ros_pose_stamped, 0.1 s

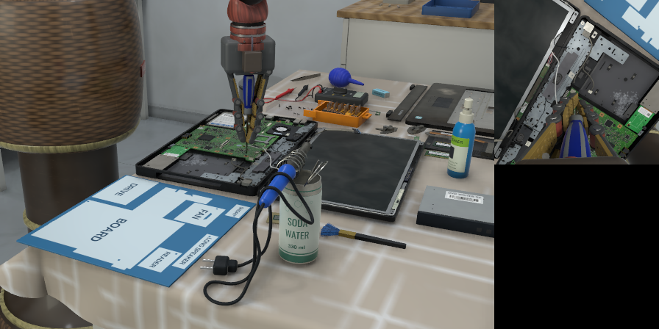R 443 -348 64, 0 1 -100, -98 -18 0, 11. Base. Camera 416 -1443 457, 2 92 -39, 100 -2 1
pose: {position: {x: 0.4426, y: -0.3482, z: 0.0644}, orientation: {x: -0.769, y: 0.639, z: 0.003, w: 0.002}}
gripper: {position: 0.0105}
base: {forward: 0.0000, left: 0.0000, turn_left: 0.000}

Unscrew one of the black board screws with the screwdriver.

pose: {position: {x: 0.4404, y: -0.3483, z: 0.0645}, orientation: {x: -0.581, y: 0.814, z: 0.000, w: -0.001}}
gripper: {position: 0.0014}
base: {forward: 0.0000, left: -0.0001, turn_left: 0.000}
